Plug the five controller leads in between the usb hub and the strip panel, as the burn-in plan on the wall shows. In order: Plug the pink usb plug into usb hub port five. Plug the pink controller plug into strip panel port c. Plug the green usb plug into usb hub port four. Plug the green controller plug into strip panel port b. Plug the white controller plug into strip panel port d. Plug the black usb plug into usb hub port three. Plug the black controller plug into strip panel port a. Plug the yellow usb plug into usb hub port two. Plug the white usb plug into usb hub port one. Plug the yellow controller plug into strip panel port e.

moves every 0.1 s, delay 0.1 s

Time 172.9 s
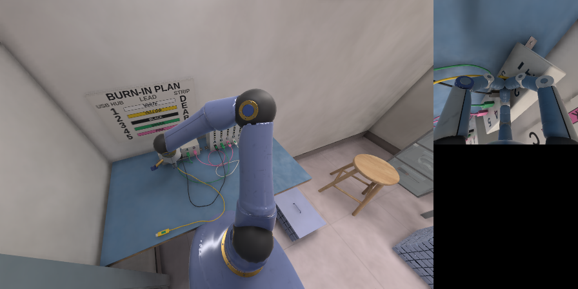C547 R446646367485588545469452582003t500489632i509503631m492503631e523547322

Ri503507503
Ri503507503m497505503
R500500501i503508503m497505503
hold
Rm498505502
Ri503507502
R499500502
R500500501499500500500t500501500i501503501m500502500
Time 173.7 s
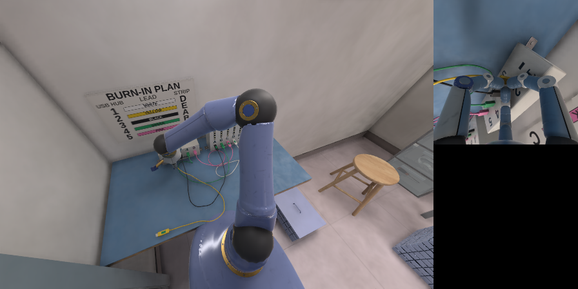C547 R447646366485588545470452582008t500488633i510505632m489506633e523547322

R501501499497499499500m501501500
R502502497494499498500i500503502
R502503496493499498500
R501503497494499499500i499499500m501499500
R499503500i499497499
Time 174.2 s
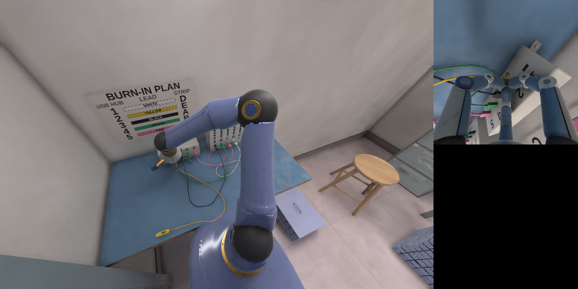C547 R447647365486591538467459585008t500489633i511508634m490507633e524548324

R498501503500500500500
R498500504i499498499
R499499505502500500500m500499499
R499498505503500501500
R498498504504500502500t500504498
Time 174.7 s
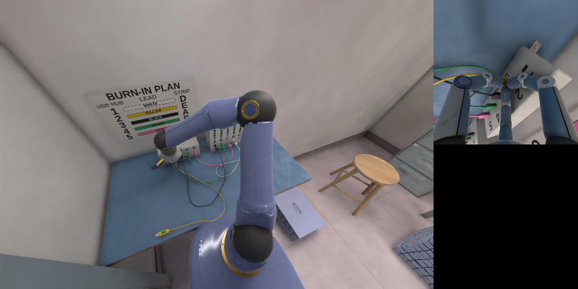C547 R447647366486591538467459585008t500486634i510505633m491505633e524549325

R499497504505500502500
R499497505504500502500t500507496
R499498504i500501500m500501501
Rt500508495
R499499504501500500500t500509495m500502501
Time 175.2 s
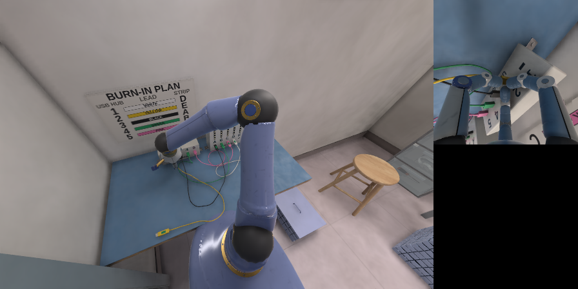C547 R447646366483589543468454583008t500485635i509505633m491504632e524547323

Rt500509495
Rt500510495
Rt500510494i500501500
R499500504t500506495i504504500m495504501
R500500501t500499495i509505500m489508500
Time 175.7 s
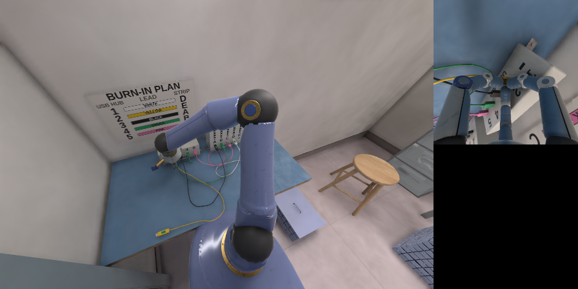C547 R447646366484589543468454583007t500487634i509506633m491505633e524547323

R501499498t500495496i512507500m486510500
R502497495t500490500i511507501m487510500
R504494493t500492503i508506501m490508501
R504489490t500495503i502501500m494505500
R505485489499500499500i498499500m501499501
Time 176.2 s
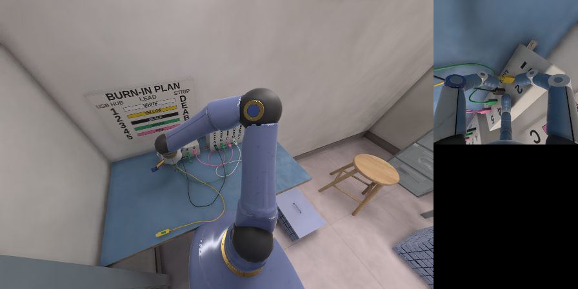C547 R448644363483588544468453582035t500479631i523513633m475515632e525546320

R508482489495500498500i497498500m505496501
R509481490491500496500
R509482490489500496500m504497500
R507485492490500496500
R504491495494500498500
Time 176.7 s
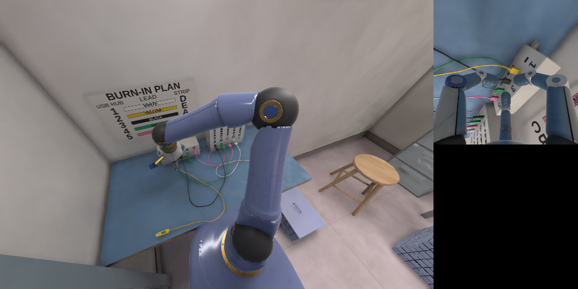C547 R452635357487594533466465587030t500477633i520512633m480512633e531543316

R501497498
hold
hold
R513501501499505500500
R527501502498511500500
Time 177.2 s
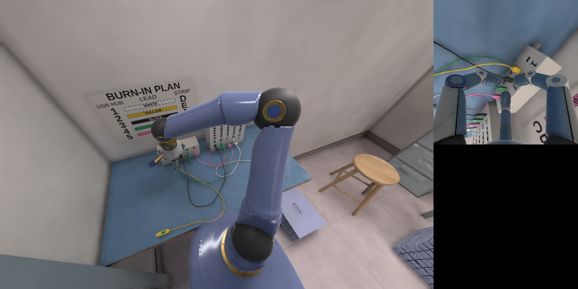C547 R453634356489595529467469589029t500477633i520512633m480511633e533544317

R537501503497514501500
R542501505497516501500
R546501507496518501500
R547501510496519501500
R546501513496519501500
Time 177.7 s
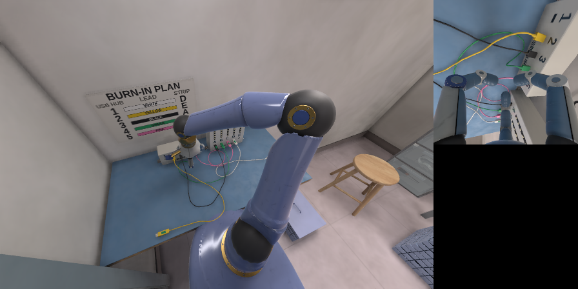C547 R475634359494596526494473596029t500477633i520511633m480511633e542540308

R545500514497518501500
R545499516497518501500
R546499516497518501500e517503493
R546500514496518500500e516504494
R546500512496519501500e514503492
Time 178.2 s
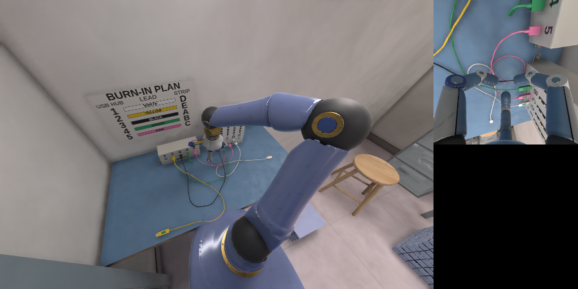C547 R500634366499598521528480594029t500477633i520511633m480511633e552541301

R547500509497519501500e512501490
R548500506497519500500e512501488
R548500503497518500500
R547500500497518501500
R547500498497518501500
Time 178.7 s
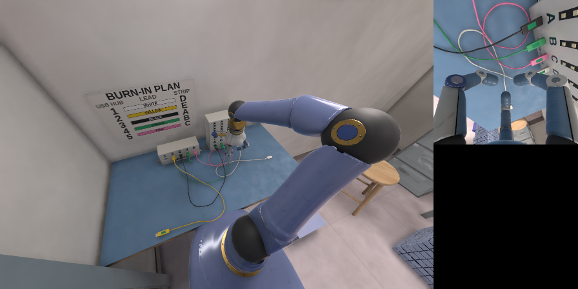C547 R525634369503599514558487580029t500477633i520511633m480511633e560542295

R548500498496519501500
R548502500496519501500
R547504501497518501500
R547505503497518500500e514507501
R545507504497517500500
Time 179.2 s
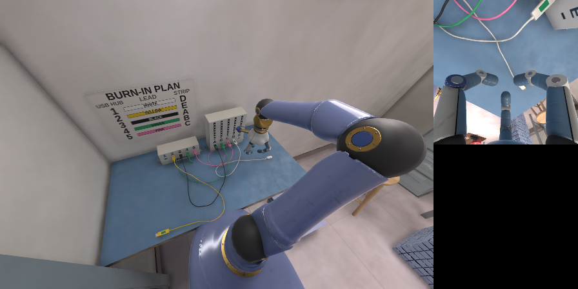C547 R551635368503600507583493556029t500477633i520511633m480511633e566543290

R540508504497516501500
R534507504498514500500
R527506504498511500500
R520505504498508500500
R511502502
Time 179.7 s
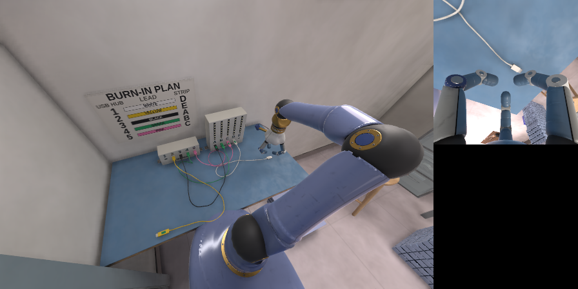C547 R571640370502600501595498532029t500477633i520511633m480511633e574550293

R504500500
hold
hold
R500510504500501500500t500502500i498499500m501499500
R501521507t500501499i497498498m503498498
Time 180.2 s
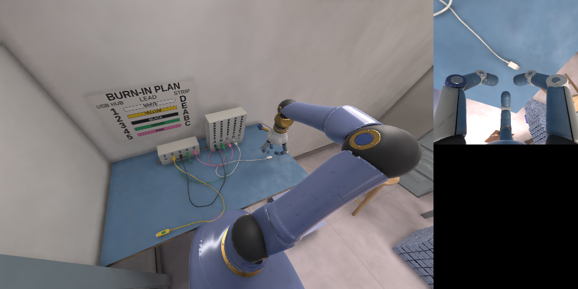C547 R572640371503600501595497531029t500478633i520511633m480511633e574550294

R503528508501501500500t500501500i499499500m501499500
R502529506501501500500t500501499i498499499m502499499
R501526504t500503499i496498498m504498498
R501521502t500500501i500500501m500500501
R500515501t500499501
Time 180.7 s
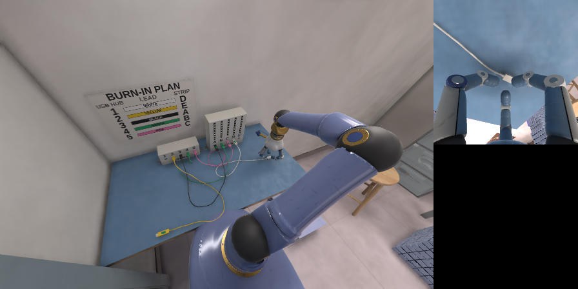C547 R573655374502600500595498530021t500480631i516509631m484509631e578556300

R500510500t500501501i499500501m501500501
R499505500t500505500i496498500m504498500
hold
R499500499t500505500i496497500m504497500
Rt500504500i501500500m500499500
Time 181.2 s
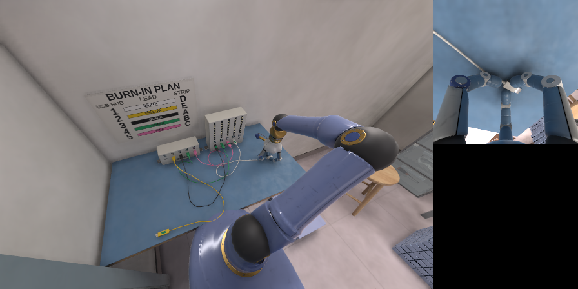C547 R573658374503600501595497530017t500484632i514508633m486508633e579558302

R499500500t500502500i499500499m501500499
R499500500t500501499i495498498m505498498
R498500499t500502497i492496496m508496496
Rt500503497m508496495
Ri492497495
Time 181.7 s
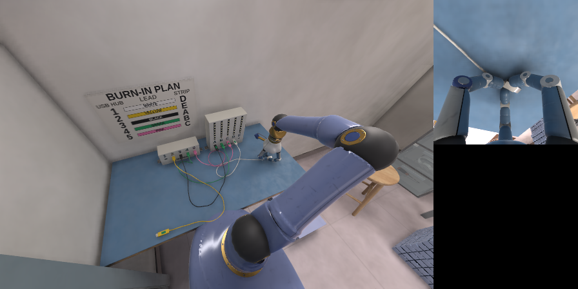C547 R572658373503600501595497530013t500488631i514506633m486506633e579557302

R499500500
R499498500
R499496500
R500494500
R500491500
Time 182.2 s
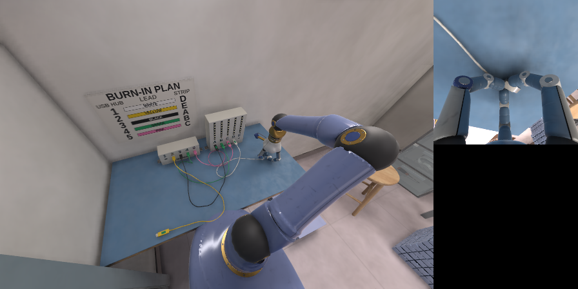C547 R572657373503600501595497530011t500489630i514505633m486505633e579557301

R500487500
R500486500
R500491500
hold
hold
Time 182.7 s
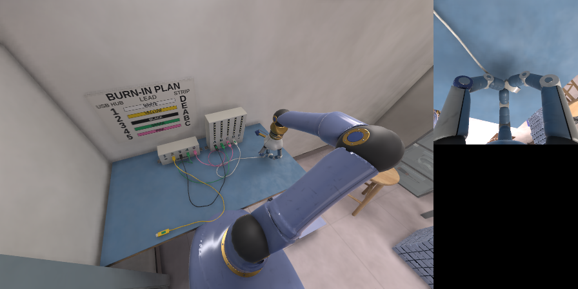C547 R572652373503600501595497530011t500489630i514505633m486505633e577555300

hold
R494492496500499500500
R487484492500496500500
R482481490501490499500
R479483489501485498500
R477486489502482498500
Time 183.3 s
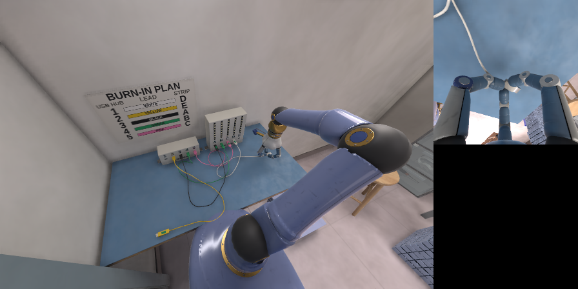C547 R567647371503600502593496537011t500489630i514505633m486505633e574551296

R474488489502481498500
R473491489501481498500
R472493489501481499500
R472495489501481499500
R472496489502481499500
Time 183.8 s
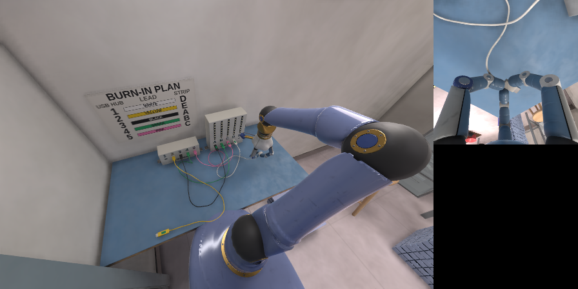C547 R553641365506600507575491566011t500489630i514505633m486505633e568545289

R472497490502481499500
R472498490501481498500e499499495
R471499490501481498500e500500498
R471499490502481499500e500500498
R471499491502481499500
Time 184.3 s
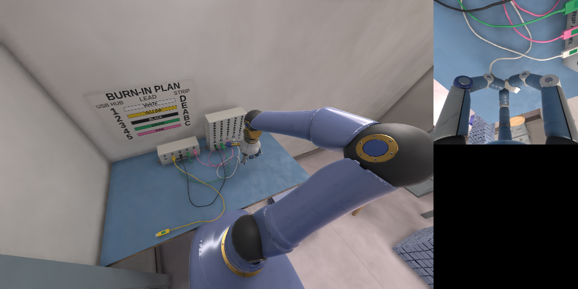C547 R536639359506599513543486589011t500489630i514505633m486505633e565542285

R471499492501481499500
R471499492501481499500e501502505
R471499492502482499500e501502506
R470499493502481499500e499501508
R470500494502481498500e497501510
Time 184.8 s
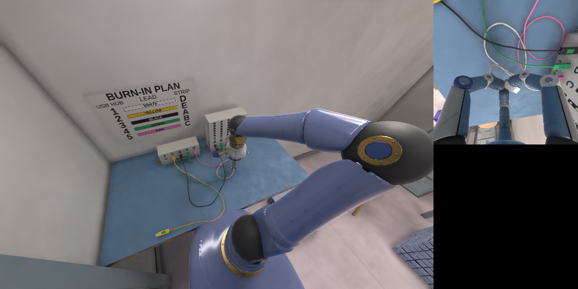C547 R522639356504598518513482597011t500489630i514505633m486505632e565542287

R471500494502481498500
R471499495502481499500
R470499495501481499500
R469500495501482499500e492500515
R465500495501486499500e485498516
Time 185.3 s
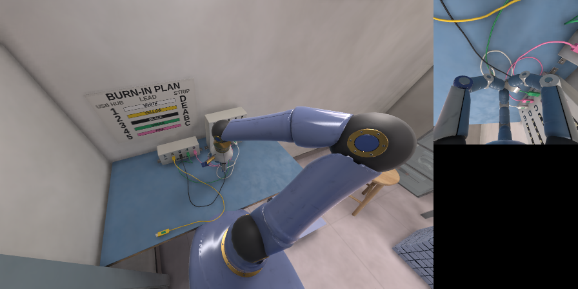C547 R505638353501598522478479595011t500489630i514505633m486505632e561542292

R462500495501491500500e476494515
R457500494e467492514
R454501493e462492513
R453501494e460494513
R453501494e462497515
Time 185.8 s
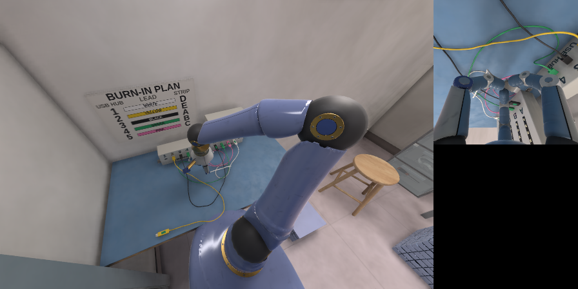C547 R484639350499597523464478591011t500489630i514505633m486505632e547539300

R453502493e466502519
R453504493
R453506494
R454507497500499501500
R457509503
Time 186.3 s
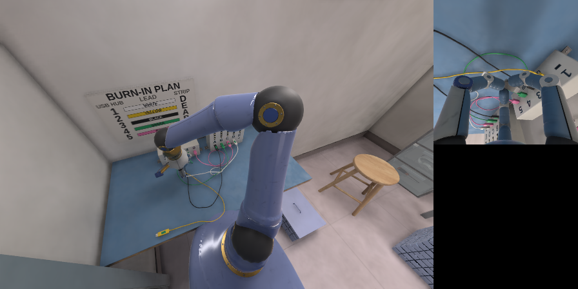C547 R459641347499597523464478591011t500489630i514505633m486505632e527540311

R463512510
R472513516e481523530
R481511519e491524528
R489509518e496518520
R494507513
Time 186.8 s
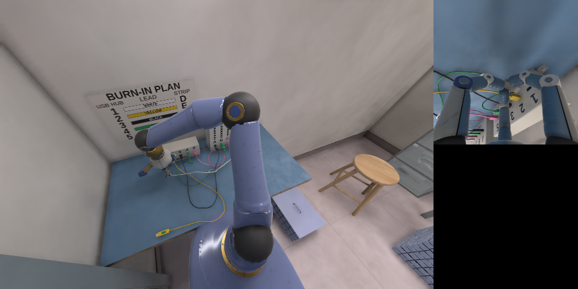C547 R441647353499597523464478591011t500489630i514505633m486505632e515552327

R498503507
R500501503
hold
hold
hold
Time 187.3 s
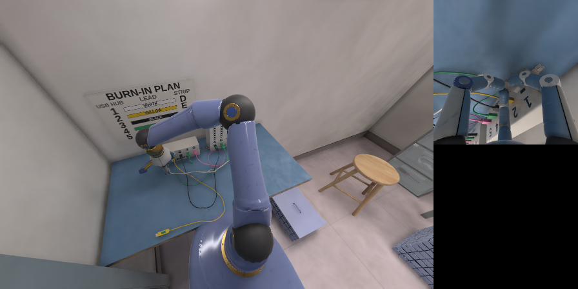C547 R440649357498597523463478590011t500489630i514505633m486505632e514554330

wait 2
R499501502
R499502505501500501500e501506506
R498502506e502508509
R499501505e502507508
R498500504501500500500e500505505
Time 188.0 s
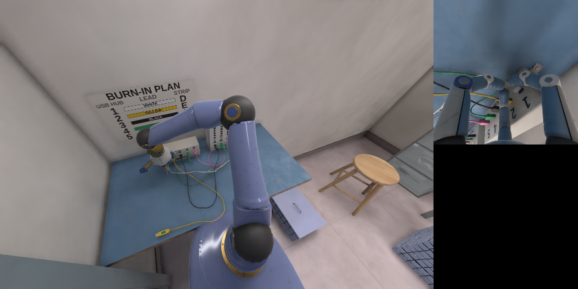C547 R439650359498597524464476590011t500489630i514505633m486505632e515557333

R499500504e499502502
R499500503503500501500e500498498
R499500501505500503500
R500498501503500503500t500501500
R500496502500500504500m509499496
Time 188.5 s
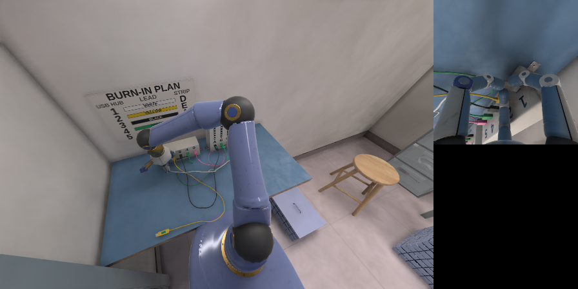C547 R439650360496596529464472589011t500489630i514504632m486504632e515557332

R500496502499499504500
R500496502499499504500i491499496
R499496503498499504500
R499495503498499504500
Rt500502499i491499495
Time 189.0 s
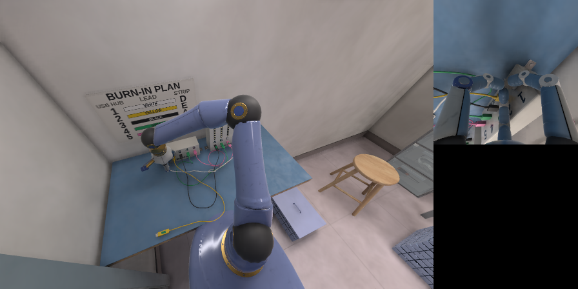C547 R438648361489596527465471589011t500488630i514504633m486504633e519556332

R500499502500500501500
Rt500503499
hold
R499499501
hold
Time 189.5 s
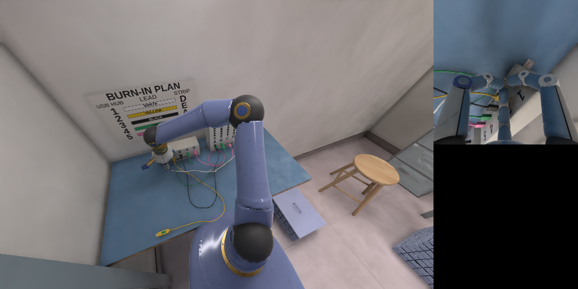C547 R438648361487596526465471589011t500488631i514504633m486504633e520556332

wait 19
R499499503502500501500
R498499504504500502500t500505497i488497492m512497492
R498499504506500502500t500507496i486496490m514496490
R498499504508500503500i491497494m510496494
R498499504507500503500i495499498m506499498
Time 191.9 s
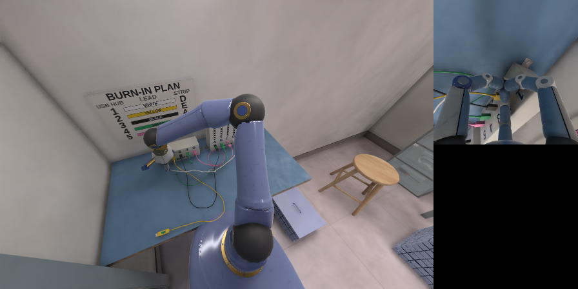C547 R438647362486594531466466588001t500487631i506502628m494502628e520554331

R498499505506500503500t500507496m505500498
R497499506505500502500t500501501i504505504m496505504
R497499506505500502500i504505504
R499500504504500502500t500501502
R500499503i503503503m497504503
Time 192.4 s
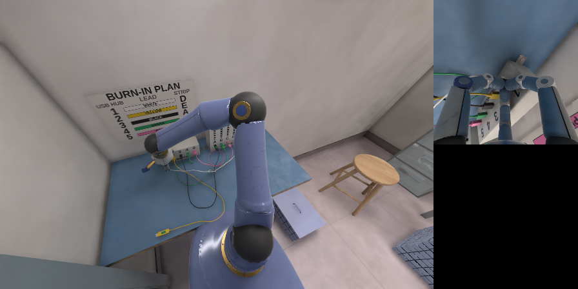C547 R437646363482589541468455583003t500488632i508503630m492502630e519551327

R499499503501500500500t500500501m497504503
R499499503i502503502m497505503
Ri502504502m497506503
R500500500i502505503m497507503
Rm497508503
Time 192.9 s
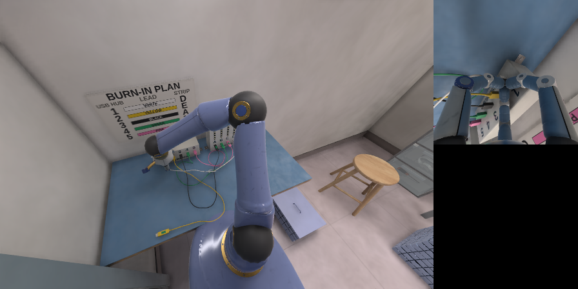C547 R437646363481588543468453582004t500489633i509503632m491502631e519550326

Ri502505502
Rm497507503
hold
Rt500500499i501503501m498507502
R501500501499500499500
R502500499497500497500m499507502
R503501497495501496500
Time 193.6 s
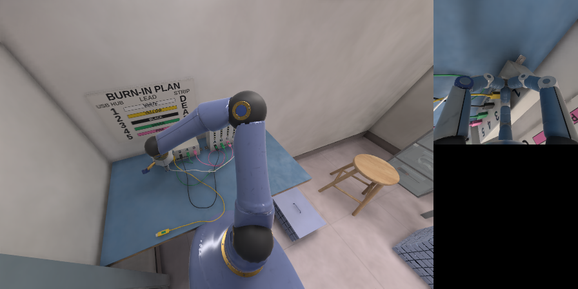C547 R437646362481588543468453582008t500489632i511507633m490506633e519550326

R502503497494501496500i499500500m499504502
R501503499i499498499
R499502502i499497499
R498500504m500499500
R498500505m501499500
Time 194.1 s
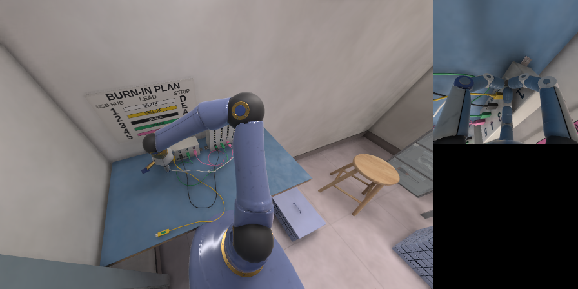C547 R438647361486592537467460586009t500489632i510507633m489510634e518552328

R498499505502500501500t500501501m501500500
R498499504503500501500m501501500
R498498504504499502500m501502500
R498496504505499502500i499501500m501503500
R499497504504500501500
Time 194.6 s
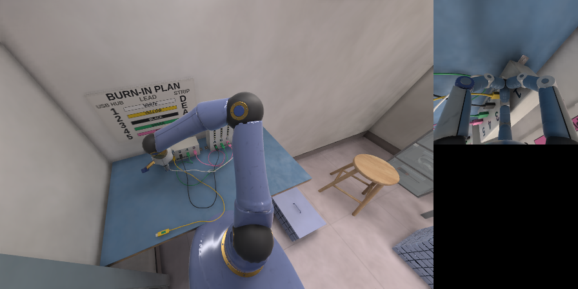C547 R438647363484590541468456584005t500489633i510504632m490503633e518551327

R499498503i500503501m501506501
Ri500504501
Ri500505501m501507501
hold
R500499501t500494500i505508501m495511501
R501499498t500489500i511512501m489515501
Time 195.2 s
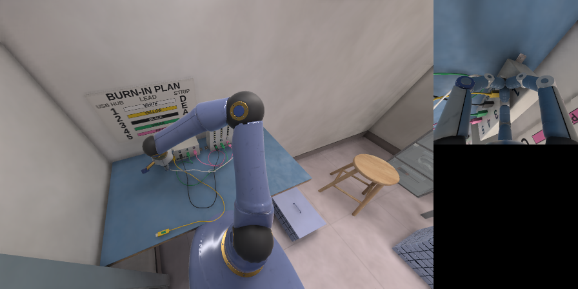C547 R438646363484588544468453582004t500489633i509503632m491503632e518550326

R502497496t500489500i514513501m486516501
R503496494i512511500m487514501
R504492492i504501500m490511501
R505487490i499496500
R507484489497500499500i497495500m499498501
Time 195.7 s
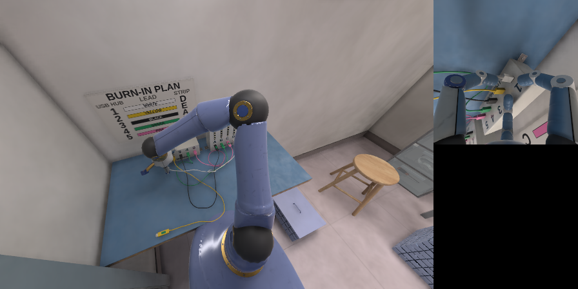C547 R439643359483588544468453582038t500477633i523516633m476520632e519548323

R508482490492500497500m504492501
R509481491489500496500m505492500
R509482490489500496500i499499500
R506487492492500497500m502497499
R502494497496500498500
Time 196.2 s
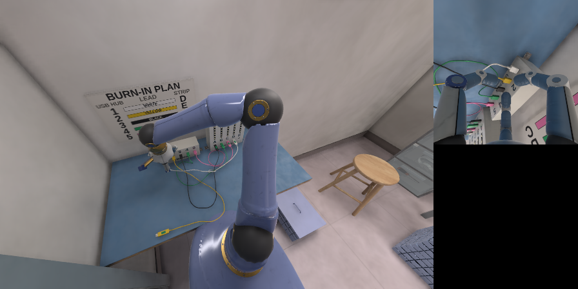C547 R443634354488594531466467588031t500477633i520512632m479513633e525546320

Rm501499500
hold
hold
R499504502501500500500t500506499i495497500m505497500
R496510505502500501500t500511499i490494500m509495500
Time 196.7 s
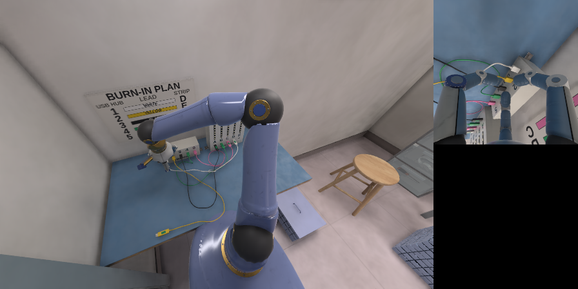C547 R443634353489595529466469589029t500477633i519511632m480511633e526546321

R494516507503500501500t500502498i497498498m504498498
R492521510504500502500t500508494i488493491m512493491
R492521510504500502500t500502500i497498500m503498500
R494519509504500502500t500501503
R496515507t500500503i501501504m499501504
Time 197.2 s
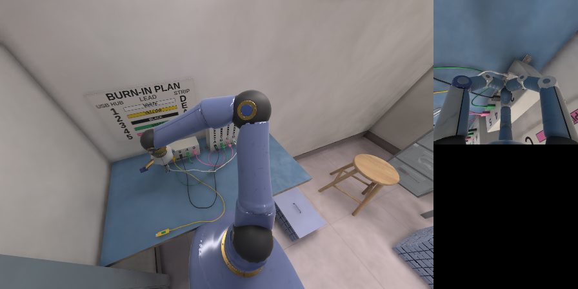C547 R440643358487593535467463587006t500488630i509505630m491505630e521549325

R497511505t500503499i496498498m504498498
R498506505t500511493i486492489m514492489
R498503505t500502499i498499499m502499499
R499501504t500505498i493497496m507496496
R499500504501500500500t500498503i503503503m497502503
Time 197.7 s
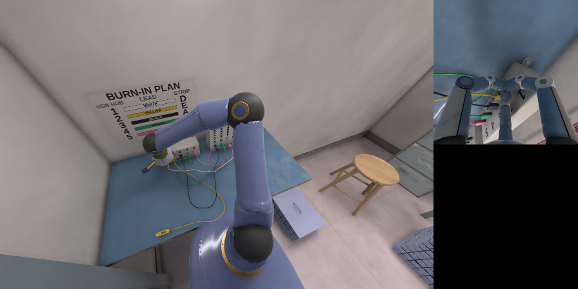C547 R439648361486592536467461586000t500491630i506503629m493503630e518552328

R499499504502500501500t500498503
R498499503502500501500t500497502
R499498503503500501500t500498502
R499498502503500501500
R499498502503500501500t500499501i501501501
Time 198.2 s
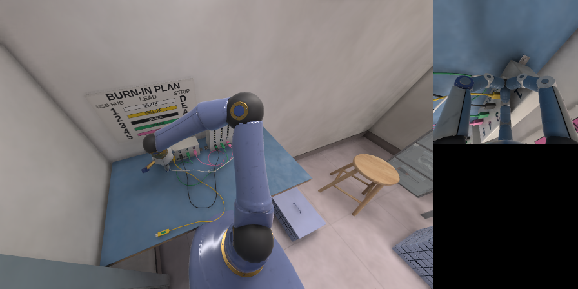C547 R438647363485591540467458584005t500488633i509504632m491504632e518551327

R499498502503500501500m499502501
R499498502503500501500i501502501e502500500
Rm500503501
R500499502i501503501m500504501
Rt500501499
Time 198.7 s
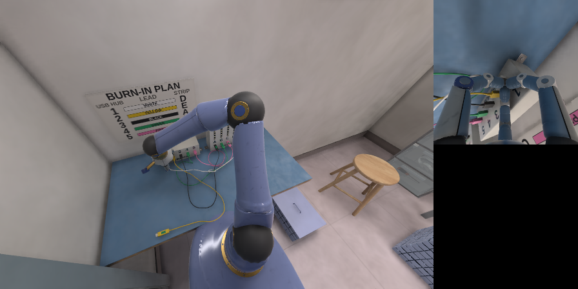C547 R438646363484589543468454583005t500488634i509504632m491503632e518551326

Ri501504501
Ri501504502m499505502
R500499500t500495500i506508502m493508502
R501499497t500489500i513512501m487512501
R503498495i514512501m486513501
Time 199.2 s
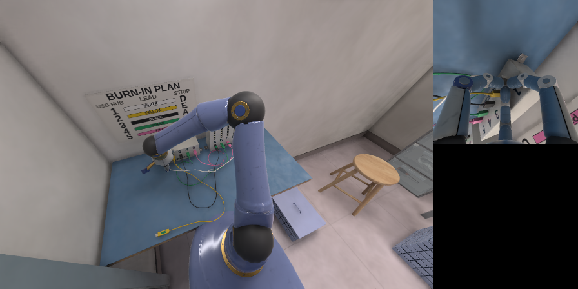C547 R438646363484589544468454583011t500486633i512507633m488506632e518550326

R504496493i511509500m488511500
R504492491i502500500m492507500
R504488489t500499500i497496499m497501500
R506484489497500499500m503495500
R508482489492500497500m505494500
